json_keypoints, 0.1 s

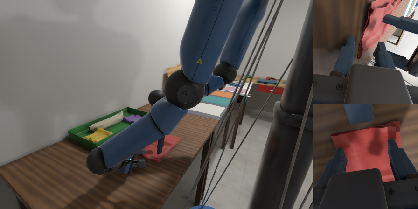R 344 98 40, 0 12 -99, 100 0 0, 71. L 348 172 33, 0 -88 -47, 0 -47 88, 36. Base. Camera -2 626 456, 50 -80 -32, -84 -54 4
{"right": {"points": [343.9, 83.5, 159.4, 298.3, 98.2, 40.5, 388.9, 98.5, 40.3]}, "left": {"points": [347.6, 277.7, 89.7, 347.8, 158.7, 58.0, 348.0, 185.0, 8.6]}, "base": [0.0, 0.0, 0.000]}

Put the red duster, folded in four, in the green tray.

{"right": {"points": [339.2, 86.2, 162.4, 297.9, 98.8, 43.3, 379.6, 99.0, 43.0]}, "left": {"points": [347.8, 277.8, 89.6, 348.0, 158.6, 58.0, 348.1, 185.2, 8.2]}, "base": [0.1, 0.0, 0.000]}
